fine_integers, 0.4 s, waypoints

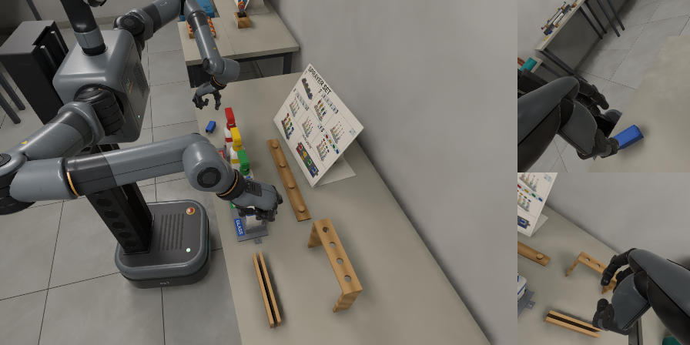R 471 -468 1086, -1 0 -100, 100 -1 -1, 11, tips 17 27 107, 26 65 109, 6 44 74, -13 40 67. L 323 214 887, 0 -1 -100, 95 -31 1, 50, tips 16 -13 123, 27 -80 125, 6 -80 124, -13 -40 67. Base. Camera 432 -877 1720, 6 64 -76, 100 -9 0
47127,-46844,108562,-22270,-22112,130,1083,1713,2714,10711,2561,6501,10875,560,4393,7434,-1309,4009,6651,32340,21393,88684,25347,18348,-116,4997,1627,-1341,12316,2653,-7965,12457,560,-8010,12426,-1311,-4028,6682,0,0,0

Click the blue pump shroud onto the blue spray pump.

47133,-46865,108474,-22230,-22040,96,1129,1709,2741,10702,2505,6511,10870,560,4427,7408,-1316,4008,6662,31960,21629,82484,25638,18012,-4,4945,1637,-1346,12318,2662,-7949,12457,560,-8011,12421,-1328,-4027,6692,-32,0,-1
